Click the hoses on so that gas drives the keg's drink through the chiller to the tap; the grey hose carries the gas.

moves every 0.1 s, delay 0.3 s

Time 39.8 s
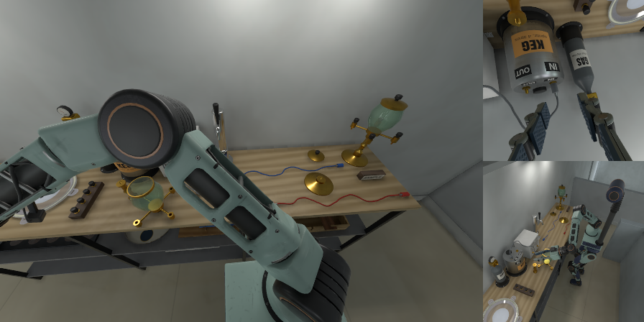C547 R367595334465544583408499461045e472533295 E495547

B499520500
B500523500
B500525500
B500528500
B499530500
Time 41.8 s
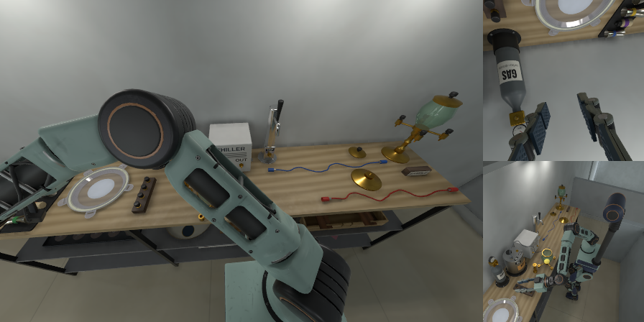C547 R367595335465544583408499461045e472533295 E495547

B499531500
B499528500
B500526500
B500524500
B500522500
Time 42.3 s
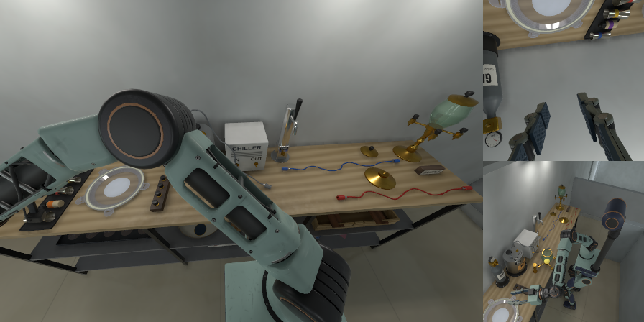C547 R367595335465544583408499461045e473533295 E495547

B499519500
B499516500
B500512500
B500509500
R501500500 B500506500
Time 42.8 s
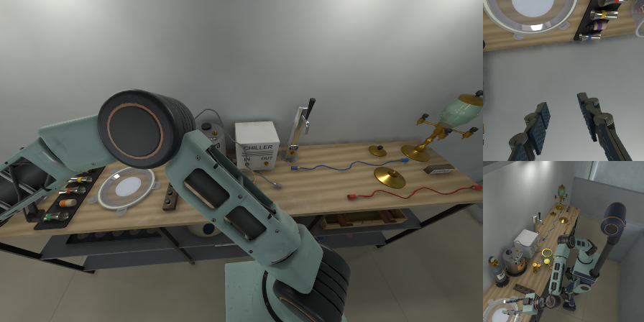C547 R367595335465544583408499461045e472533295 E495547

hold
hold
hold
hold
hold
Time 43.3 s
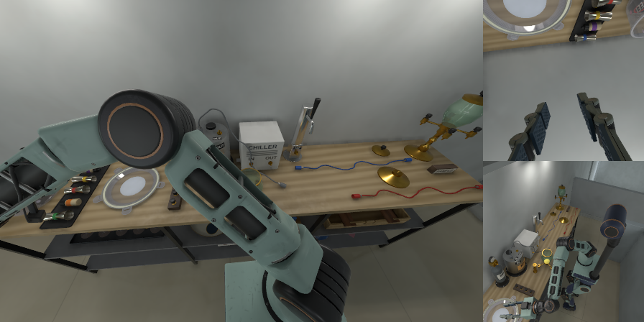C547 R368596334465544583408499461045e473533295 E495547

R513499503499506505500
R525499505497512510500
R530498506497515512500
R530499506497516512500
R530499506496515511500
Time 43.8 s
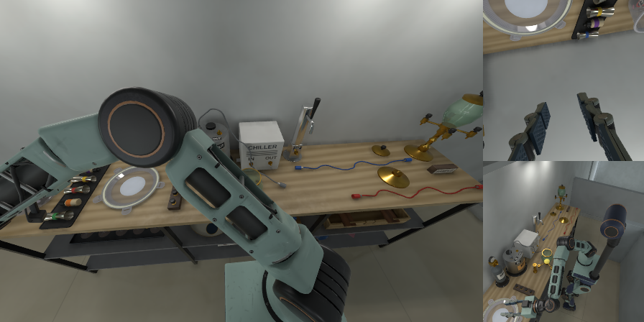C547 R371595335468543584406494467045e473532295 E495547

R530499507496515511500
R530499506497515511500e507496504
R529499506497515511500
R530500506496515511500
R530499506496516512500
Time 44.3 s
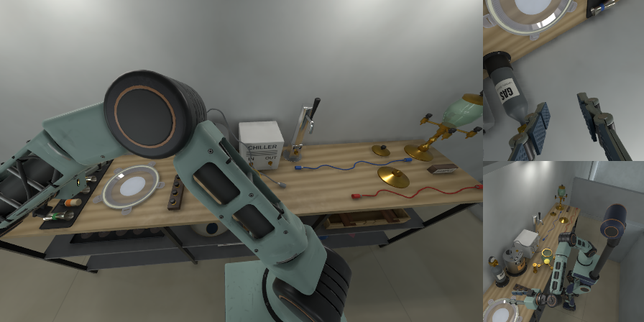C547 R388594339483543588404471495045e477528294 E495547

R530499505497516512500
R529500505497515511500
R530500505497515511500
R530500505497515511500
R529500505499514511500e510495503
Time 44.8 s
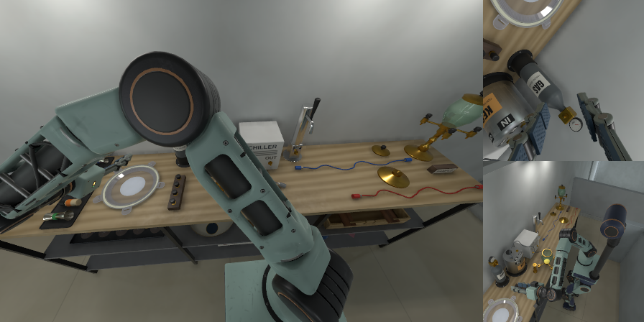C547 R404594341499547588416452524045e483524296 E495547

R528500504502515511500
R528500504505515511500
R526500504506514510500
R527500504507515510500
R527500504507515510500
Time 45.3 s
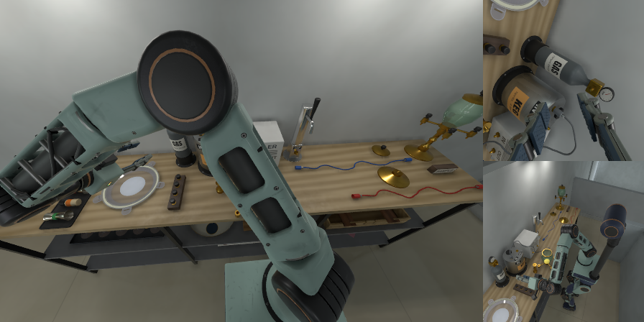C547 R420594344513548587438436545045e489521296 E495547

R527500503507514510500
R527500503507515510500
R527500504506515510500
R527501504506514511500e504499504
R528500504507515511500
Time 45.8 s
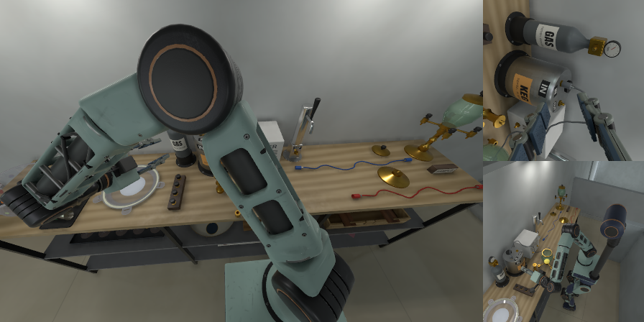C547 R435594346528541587465420549045e490519295 E495547

R528501504507515510500
R527501503506515510500
R527501503506514511500
R527501503507514511500
R527501503507515510500
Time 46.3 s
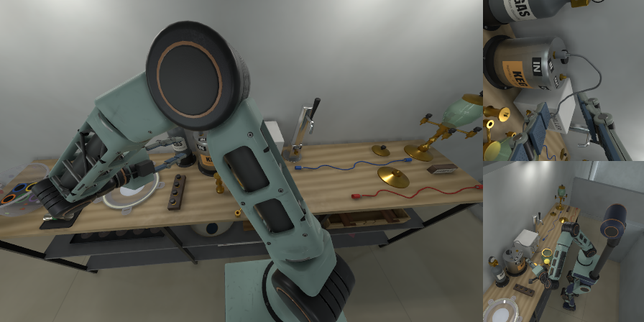C547 R450594348544537582495410543045e492519296 E495547

R527500503506515510500
R527500504506514510500
R528501504507514510500
R527501503507515511500
R527501503506515511500
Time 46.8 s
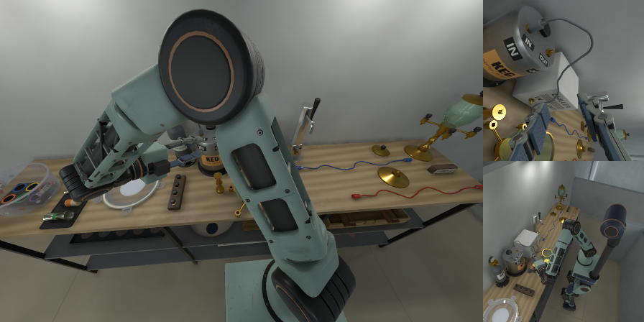C547 R465594350558538572524407529045e496517296 E495547

R527501503506514510500e513496502
R527501503507514510500
R527501503507514511500
R527501503506514511500
R527501503506515510500
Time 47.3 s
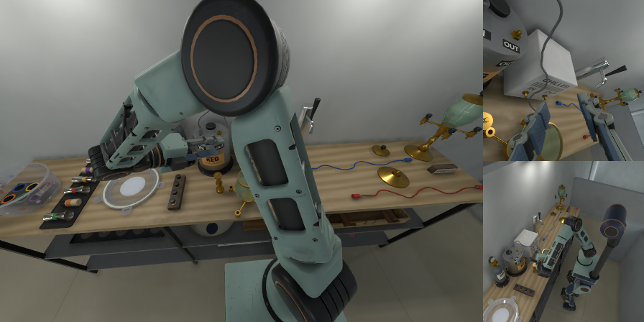C547 R480595352568542560547412507045e501514296 E495547

R527501504507515510500
R527502504507514511500
R527503503507514511500
R527504503507514510500
R526504504506514510500
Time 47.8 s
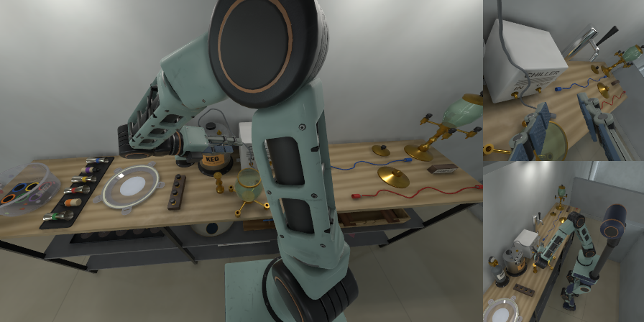C547 R495595354574549546562424481045e509510294 E495547

R526505504506514511500
R526506503507514511500
R526507503507515510500
R525507504507515509500
R524508504507515508500
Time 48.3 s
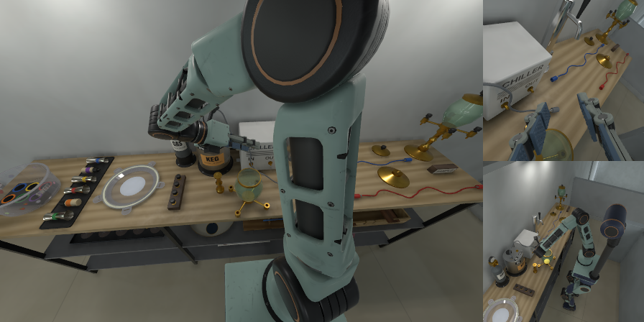C547 R511598356574560531567443451045e518506290 E495547

R523509504507515507500
R523510504508516507500
R522511504508516508500
R521512503507515508500
R521513504508515507500
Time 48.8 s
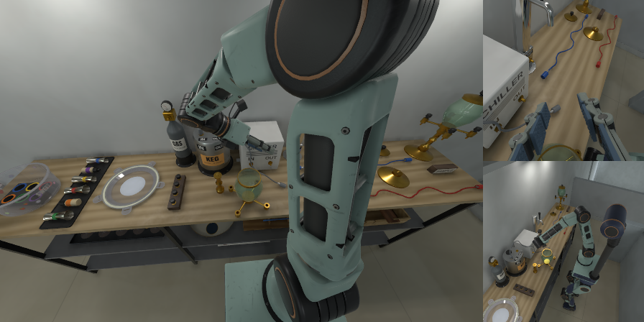C547 R524603358571568518555462426045e522506290 E495547

R520514504508516507500
R519515504507515507500
R518516505507515507500
R518518505508516507500
R517518504508516507500
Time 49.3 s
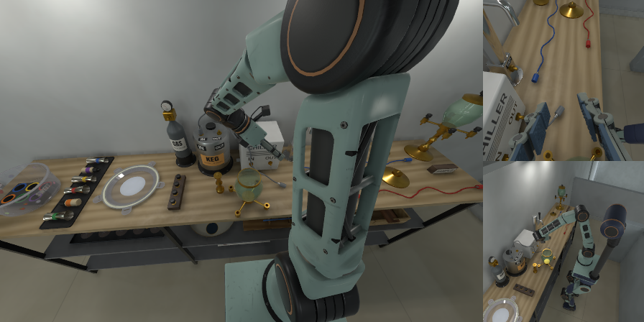C547 R535610360565575507534480408045e525506292 E495547

R516518503508515507500e510502508
R516519504508515507500e511503508
R515521504508515508500
R513521504508516508500
R512521503508516507500
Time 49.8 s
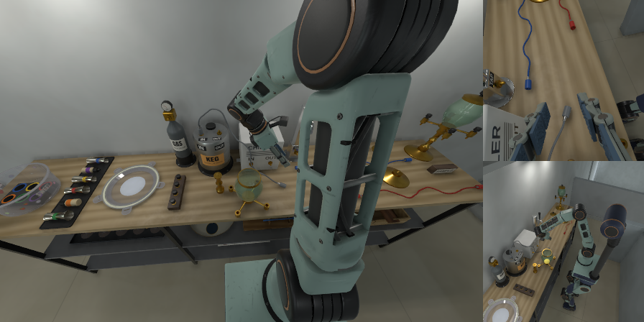C547 R543620362557582501509495400045e528508296 E495547

R510522503508515507500
R508524502508515507500
R505524501508516507500
R502525500507516508500
R500525500508515508500
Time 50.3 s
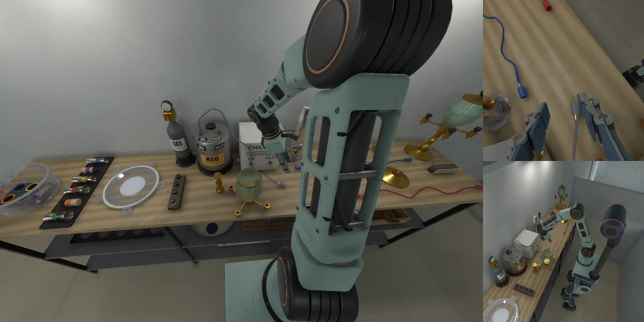C547 R550631364545589498478509403045e533510301 E495547

R500525500508515507500
R499523500507514507500
R500515501505509505500
hold
hold
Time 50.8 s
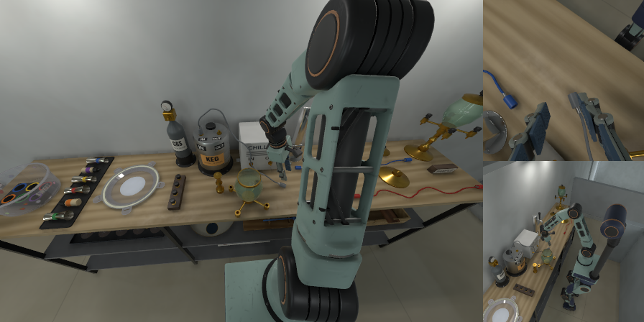C547 R551645364532595499448516416045e535512306 E495547

hold
R499507499497494497500
R498515499494489495500
R498518500492487494500
R499517500493487494500
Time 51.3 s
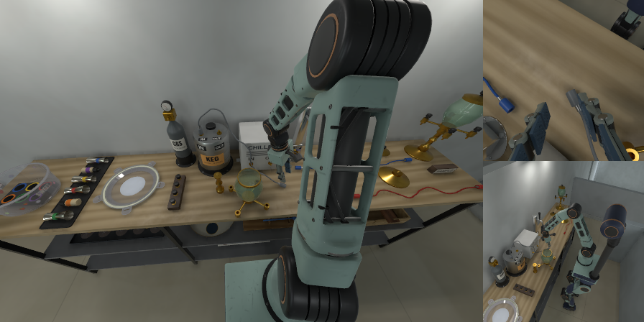C547 R550648364531595500446517417045e535514308 E495547

R498519499495490495500
R498522499496493497500e496514518
R499521500e499513516
R500519501e498511512
R500515501e497509509
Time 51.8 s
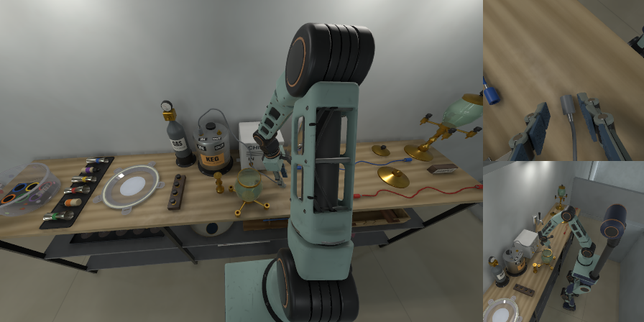C547 R550658363539592496465511407045e532520316 E495547

R500512500e498507507
R500506500e499503504
Re499502502
hold
hold
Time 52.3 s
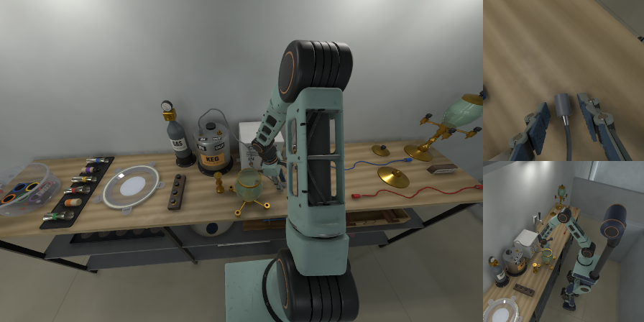C547 R550666364540592495466510406045e531525323 E495547

R499502501501500500490
R498500501501500500460
R498500501501500500460
R499500500501501499461
hold
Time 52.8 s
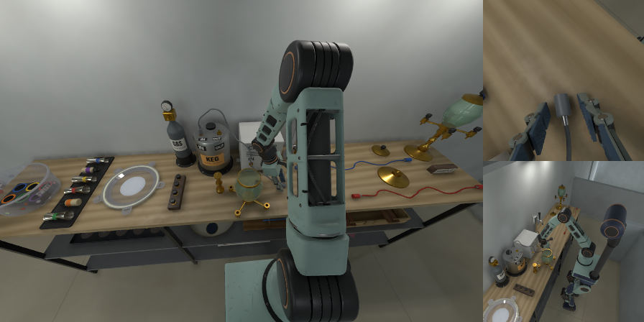C547 R549666364539592495466510406038e531525323 E495547

R500499500500500500500
hold
R501497500
R500483500
R500466500501498500500
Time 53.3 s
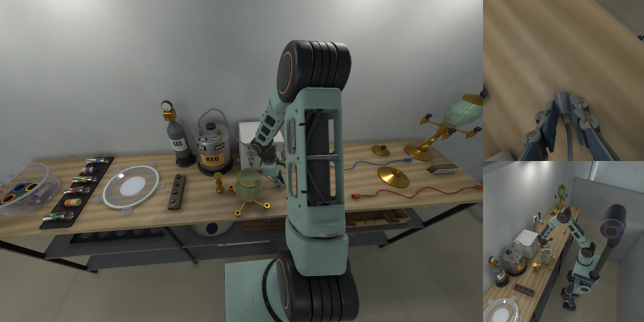C547 R549666364540592496466510407019e530525322 E495547

R499454500502494499500
R498448501503490498500e504471460
R494447505503488497500e503474459
R490448510503487498500
R481454518503487498500
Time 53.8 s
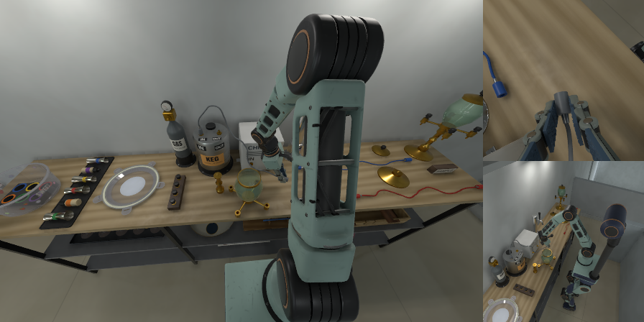C547 R549650364541591501472513405019e531517313 E495547

R475458523503488497500
R470462523503488497500
R467462521503487498500
R465460516502486498500
R465460512499486498500
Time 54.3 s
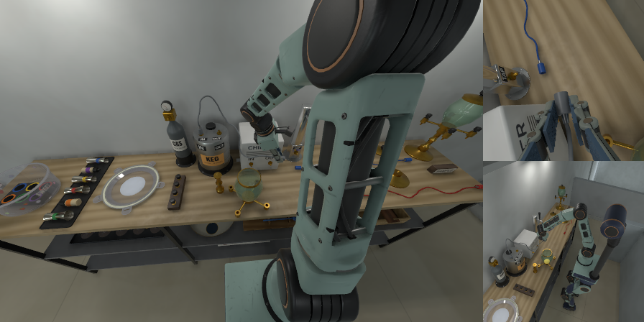C547 R540624372543589517496520402019e531507295 E495547

R464460508498485497500
R464460507498485497500
R464460505498485497500
R464460505497485497500
R465460505497485497500
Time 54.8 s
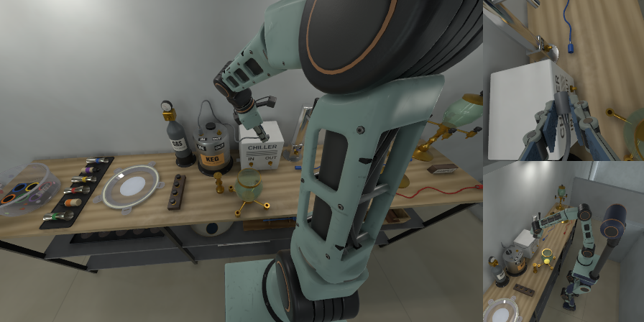C547 R520602380540587528524520405019e528504288 E495547

R464460505497485498500
R464460504498486498500
R464461505498485497500
R462463505498485497500
R459467505498485497500
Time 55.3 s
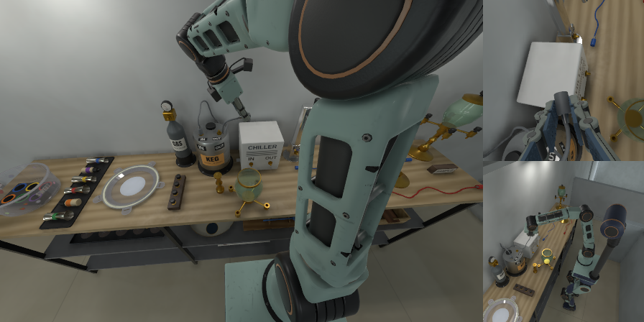C547 R498577383534587535553513416019e524504286 E495547

R454477504498485497500e488508518
R450489503499484497500e487509519
R450504502500482498500
R451516501501481498500
R454525500501482498500
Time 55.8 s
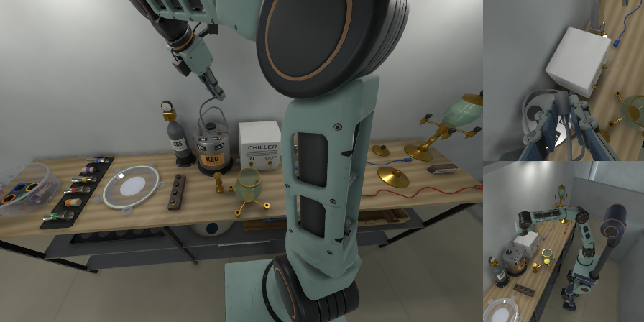C547 R475563385528587541576506435019e518508294 E495547

R455530499501481499500
R458532499501481499500
R459532498501481499500
R458532499501481498500
R458532499501481498500
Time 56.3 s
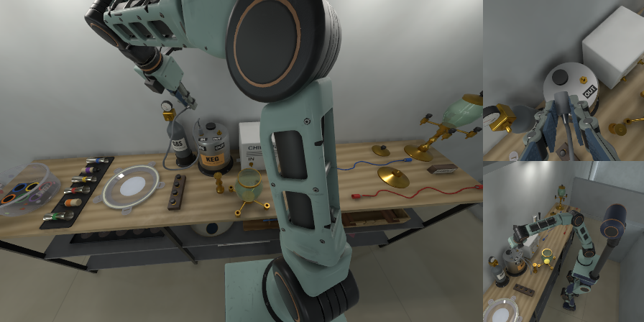C547 R452574384517585549593504463019e512511298 E495547

R459530498500482499500
R464527498500484499500
R470522499501487499500e491511512
R478517500501490499500
R489509500500494500500
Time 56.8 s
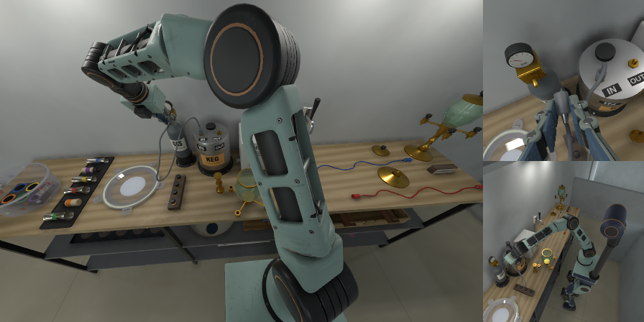C547 R428593383500585553600500499019e504517304 E495547

hold
hold
hold
hold
R500500500
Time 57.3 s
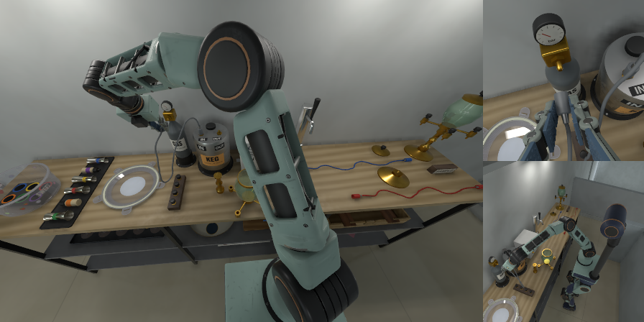C547 R422597383495584554600500509019e502520307 E495547

hold
hold
hold
hold
R501500506
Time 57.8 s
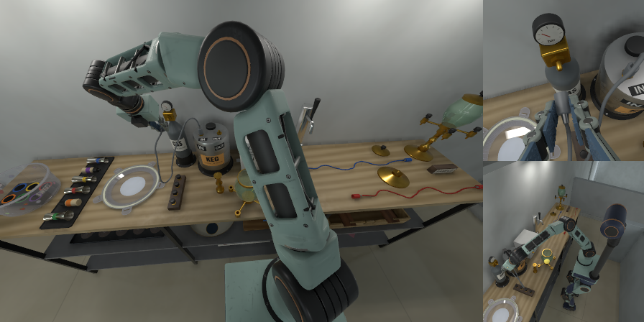C547 R422597383496584554600500509019e502520307 E495547

R503499512
R503499516499500500500
R503499515
R501500512
R500500509
R499500506
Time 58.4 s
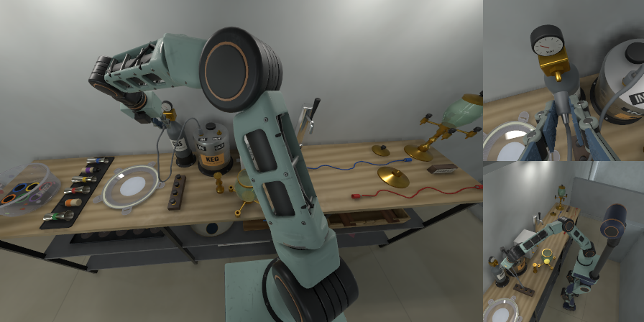C547 R423597388496585553600500508019e502521309 E495547

R499501505
R499501505
R500500505
R500500508
R499500510
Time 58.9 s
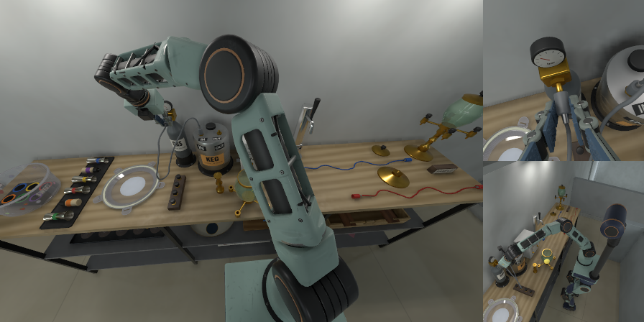C547 R423597392496585553600500509019e501523312 E495547

R499500511
hold
hold
R500500504
R500500498
